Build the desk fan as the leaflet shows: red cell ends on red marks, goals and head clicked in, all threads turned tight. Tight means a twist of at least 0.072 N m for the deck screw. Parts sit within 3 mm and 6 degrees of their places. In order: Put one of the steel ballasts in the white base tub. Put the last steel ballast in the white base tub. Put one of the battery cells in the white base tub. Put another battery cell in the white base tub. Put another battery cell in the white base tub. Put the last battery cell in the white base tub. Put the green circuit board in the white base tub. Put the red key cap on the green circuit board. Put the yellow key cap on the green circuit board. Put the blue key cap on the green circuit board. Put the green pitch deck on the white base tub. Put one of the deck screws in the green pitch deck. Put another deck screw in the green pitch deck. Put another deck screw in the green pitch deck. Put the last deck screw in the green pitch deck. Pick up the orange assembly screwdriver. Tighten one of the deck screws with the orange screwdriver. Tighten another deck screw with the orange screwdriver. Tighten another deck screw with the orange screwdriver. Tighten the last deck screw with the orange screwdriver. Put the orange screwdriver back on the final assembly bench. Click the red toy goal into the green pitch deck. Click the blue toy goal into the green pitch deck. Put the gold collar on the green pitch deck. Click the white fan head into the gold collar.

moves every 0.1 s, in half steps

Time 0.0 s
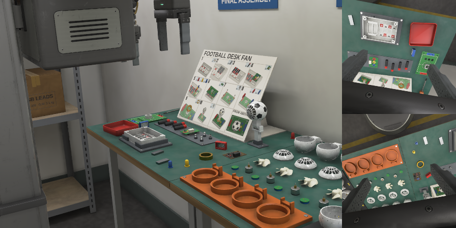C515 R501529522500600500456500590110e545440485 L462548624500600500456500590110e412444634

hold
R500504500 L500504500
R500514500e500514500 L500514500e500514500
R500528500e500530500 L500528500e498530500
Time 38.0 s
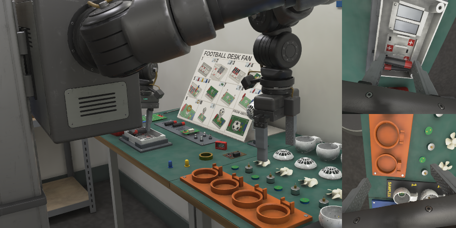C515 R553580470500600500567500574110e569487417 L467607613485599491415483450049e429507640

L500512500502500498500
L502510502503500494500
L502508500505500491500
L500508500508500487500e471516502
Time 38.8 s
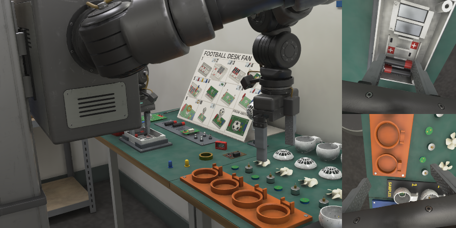C515 R552580470500600500567500574110e569487417 L467610613500600501414500450049e421511640

hold
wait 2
L500504500
L500500500498500500510
L500500500498500500505
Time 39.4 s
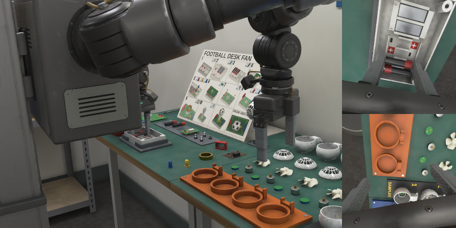C515 R552580470500600500567500574110e569487417 L467610613500600500414500450049e421511640

hold
hold
L500498500
L500488500
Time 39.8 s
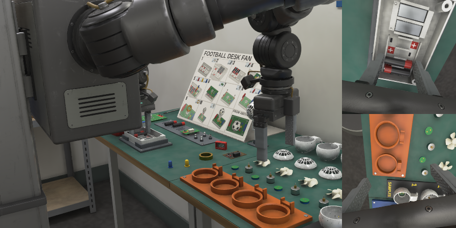C515 R552580470500600500567500574110e569487417 L466610613500600500414500450054e421511640

L502474502
L509460511
L519452527500500500507
L541458558
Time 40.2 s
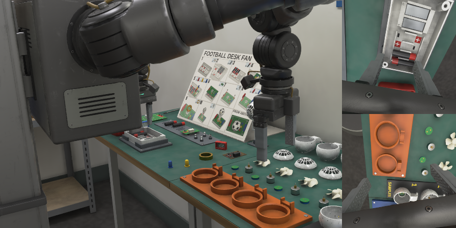C515 R552580470500600500567500574110e569487417 L469602616501600500414500450058e419508640

L560472582
L572486598
L575496603e557486497
L572504600502500500500
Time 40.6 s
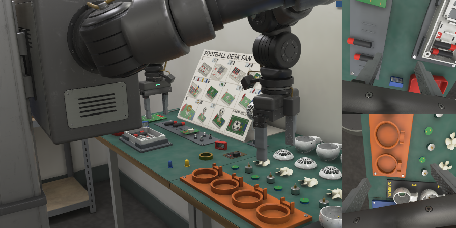C515 R552580470500600500567500574110e569487417 L483599636500600499414500450061e426506640

L565512591
L551522571
L539532554
L520534531
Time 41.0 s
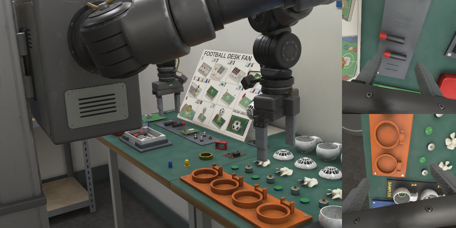C515 R552580470500600500567500574110e569487417 L493604649500600500414500450061e439507638

L508528513
L500516502
hold
hold
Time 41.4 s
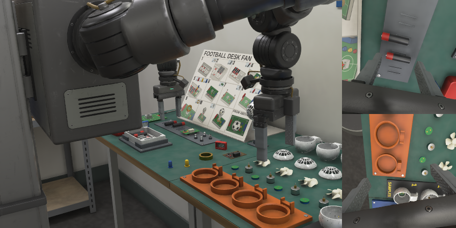C515 R552580470500600500567500574110e569487417 L493607650500600500414500450061e441509638

hold
L502510500500502500500
L502520500
L500524500
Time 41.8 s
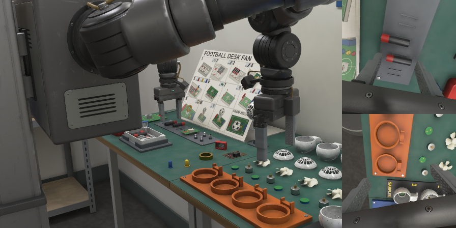C515 R552580470500600500567500574110e569487417 L494609650500600500413500450061e441510638

L500520502
L498512500
L500506500500500500481
hold
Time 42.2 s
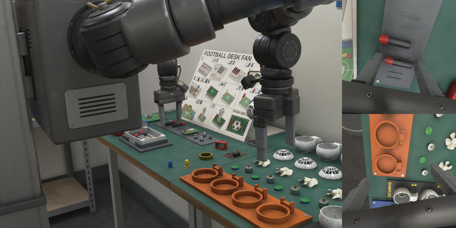C515 R552580470500600500567500574110e569487417 L494612650500600500413500450057e442512638

hold
hold
L500496500
L500486500500500500492
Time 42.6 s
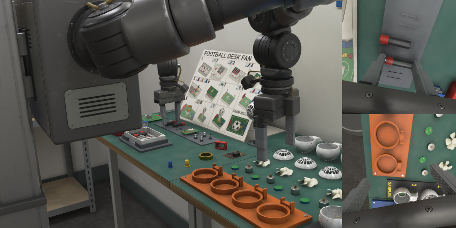C515 R552580470500600500567500574110e569487417 L494611650500600500413500450049e442512638

L499472496
L490450485
L478434467
L462438437
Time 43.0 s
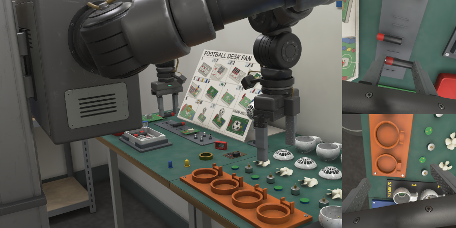C515 R553580470500600500567500574110e569487417 L491601646500600500413500450049e437507639

L445454408e439478506
L437474393e443488505
L434490389e451494504
L435504391
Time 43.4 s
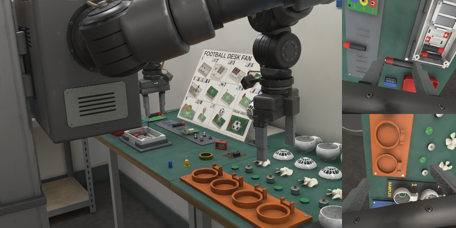C515 R552580470500600500567500574110e569487417 L479596625500600501413501450049e426504640

L438512399
L450520417
L462526437
L477530463
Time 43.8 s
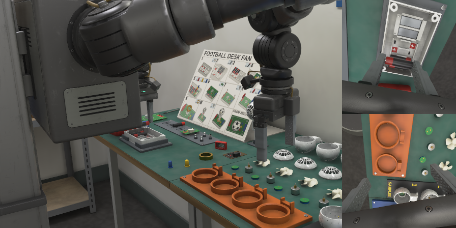C515 R552580470500600500567500574110e569487418 L469600610500600500413500450049e423507640

L490528485
L499518496
hold
hold
hold
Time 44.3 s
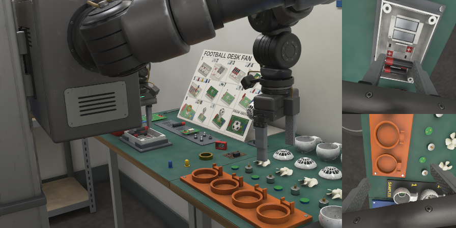C515 R552580470500600500567500574110e569487418 L469603609500600500413500450049e424509640

L500504500505500493500
L502510500508500485500
L500516500511500479500
L500516500513500479500
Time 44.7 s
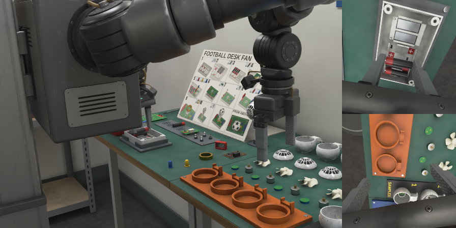C515 R552580470500600500567500574110e569487418 L469605609508600505413509451049e421511640

L498514500510500485500
L498512498
L498510498498500500500
L498510498498500504500
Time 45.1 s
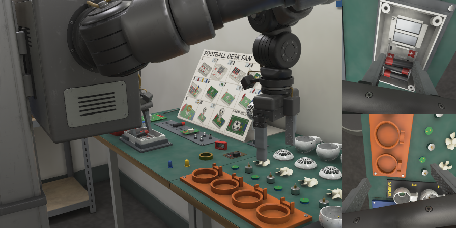C515 R552580470500600500567500574110e569487417 L469608609514599508414517451049e418513640

L498508500495500509500
L500508500492500515500
L502510500490500519500
L504510501490500519500e540492501
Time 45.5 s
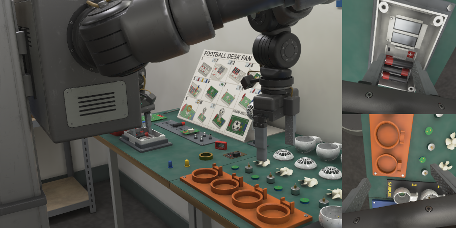C515 R552580470500600500567500574110e569487418 L468610609505600503413506451049e423513640

L504510501493500511500e526494499
hold
hold
L502504500
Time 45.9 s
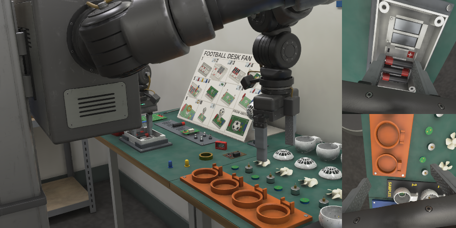C515 R552580470500600500567500574110e569487418 L469610609500600500413500451049e426512640

L502500500500500500510
L502500500500500500505
L500500500
hold
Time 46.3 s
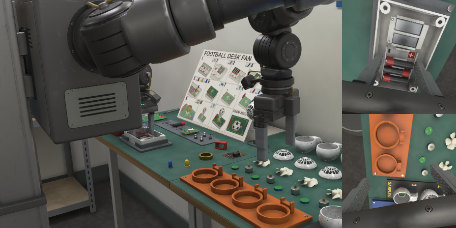C515 R553580470500600500567500574110e569487417 L469610609499600500413500451054e427512640

hold
hold
L500498500
L500488500
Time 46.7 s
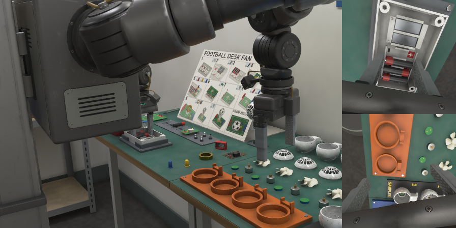C515 R552580470500600500567500574110e569487417 L469610609500600500413500451054e426512640

L502474502
L510458513
L524448529500500498507
L549456557
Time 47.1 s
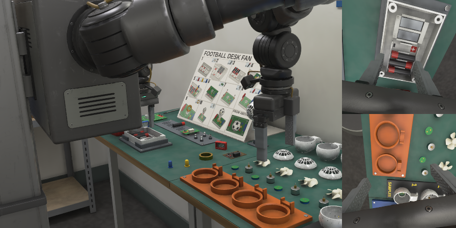C515 R552580470500600500567500574110e569487417 L471602611500600500413500451054e424508640

L570472580
L584486596e547484496
L588496600e561484494
L582504595
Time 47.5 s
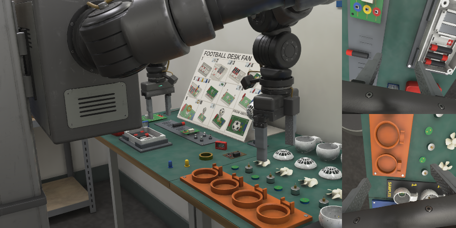C515 R552580470500600500567500574110e569487417 L486599629500600500413500450061e432505639

L575512588
L561524572
L545532554502500500500
L526534530
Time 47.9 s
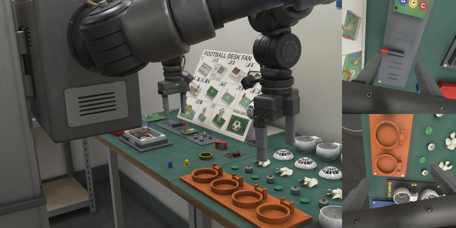C515 R552580470500600500567500574110e569487418 L499603644500600500413500450061e445507637

L511530511
L502518502
hold
hold
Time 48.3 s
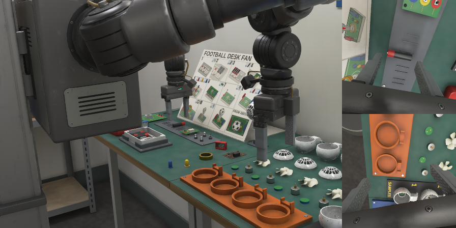C515 R552580470500600500567500574110e569487418 L501606645500600500413500450061e447509637

hold
L498512500
L498522500
L498526500
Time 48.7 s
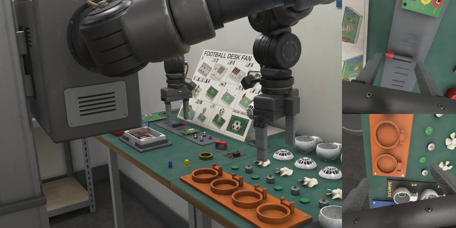C515 R552580470500600500567500574110e569487418 L501609645500600500413500450061e448510637

L500520500
L500512500
L500506500500500500481
hold
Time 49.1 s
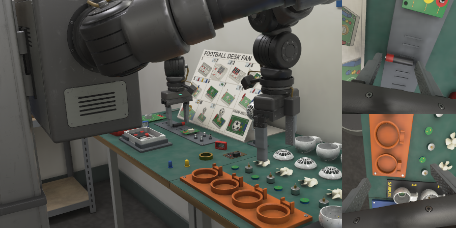C515 R552580470500600500567500574110e569487418 L501612645500600500413500450055e448512636

hold
hold
L500496500
L500484500500500500492
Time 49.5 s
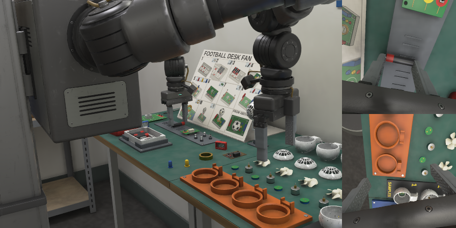C515 R552580470500600500567500574110e569487418 L500611645500600500413500450049e448512636

L498468498500496500500
L493454491500478500500
L488448482500456500500
L483454476500434500500
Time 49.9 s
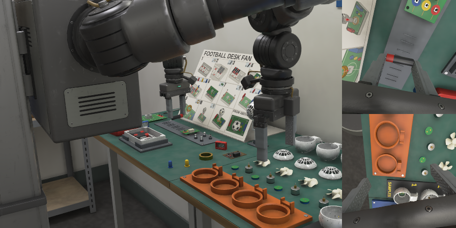C515 R552580470500600500567500574110e569487418 L499602643500600500425500434049e445508637

L478464469500420500500
L474474464498414500500e467492506
L473480462498410500500
L473486462500408500500e473488505
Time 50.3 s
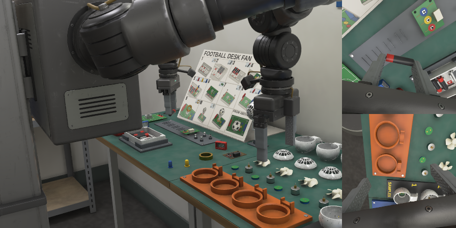C515 R552580470500600500567500574110e569488417 L494597636501600500476500403049e438507639

L473490460500410502500e479488503
L471494460500410502500e479494503
L471498460498410500500e480504501
L473498460500410500500
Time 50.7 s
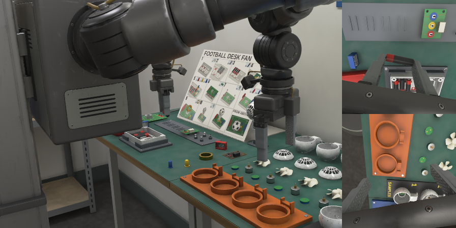C515 R552580470500600500567500574110e569487417 L488596628500600500537500407049e434505639

L471500460500410500500
L471500460500410500500e484502502
L471500462498410500500e486488500
L471500460498410500500
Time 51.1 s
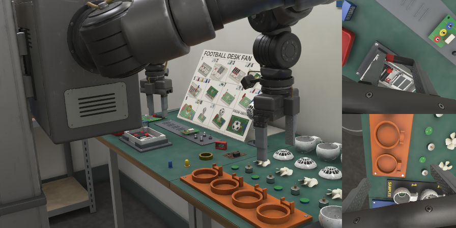C515 R552580470500600500567500574110e569487417 L482596621500600500584500446049e430505640

L471502460500410500500
L471504460500410500500
L473504460500412500500
L471506460498412500500e494504499
